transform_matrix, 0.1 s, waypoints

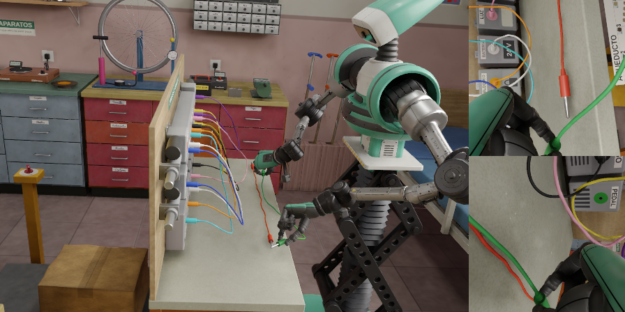R 338 -207 876, -12 -69 -72, 99 -15 -3, 2, tips 15 35 125, 15 60 126, 7 44 66, -10 40 59, -21 40 53. L 323 275 870, 50 47 -73, -69 73 0, 4, tips 15 -32 124, 16 -57 126, 7 -44 65, -10 -41 58, -21 -40 53. Base. Camera 561 1454 1590, -6 -93 -36, -100 4 6
right matrix: 0.087 0.989 -0.123 0.338 0.713 -0.148 -0.686 -0.207 -0.696 -0.028 -0.718 0.876; gripper: 0.002; thumb: 0.015 0.035 0.125; index: 0.015 0.060 0.126; middle: 0.007 0.044 0.066; ring: -0.010 0.040 0.059; little: -0.021 0.040 0.053
left matrix: -0.530 -0.686 0.498 0.323 -0.501 0.727 0.470 0.275 -0.684 0.000 -0.729 0.870; gripper: 0.004; thumb: 0.015 -0.032 0.124; index: 0.016 -0.057 0.126; middle: 0.007 -0.044 0.065; ring: -0.010 -0.041 0.058; little: -0.021 -0.040 0.053
base: 0.000 0.000 0.000

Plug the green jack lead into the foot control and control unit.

right matrix: -0.055 0.998 -0.043 0.347 0.697 0.007 -0.717 -0.208 -0.715 -0.069 -0.696 0.892; gripper: 0.000; thumb: 0.016 0.043 0.122; index: 0.016 0.052 0.124; middle: 0.007 0.044 0.064; little: -0.021 0.040 0.054
left matrix: -0.528 -0.691 0.495 0.330 -0.502 0.723 0.474 0.247 -0.685 0.002 -0.728 0.884; gripper: 0.000; thumb: 0.016 -0.041 0.122; index: 0.017 -0.049 0.123; ring: -0.011 -0.043 0.057; little: -0.021 -0.040 0.052
base: 0.001 0.000 0.000
